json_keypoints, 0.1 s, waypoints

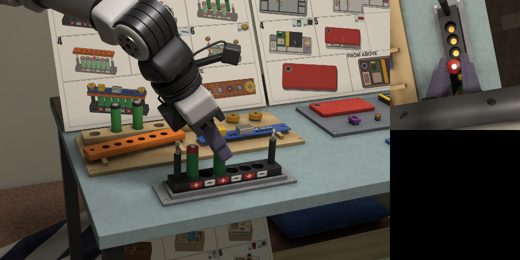R 735 -76 66, 50 -10 -86, -20 -98 0, 17. Base. Camera 297 -695 438, 49 77 -41, 85 -53 1
{"arm": {"points": [675.4, -64.3, 169.5, 738.6, -58.3, 66.0, 731.2, -94.5, 66.0]}, "base": [0.0, 0.0, 0.000]}

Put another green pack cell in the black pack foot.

{"arm": {"points": [675.8, -65.5, 168.9, 739.8, -49.9, 65.1, 729.6, -102.9, 64.9]}, "base": [-0.2, 0.0, 0.000]}
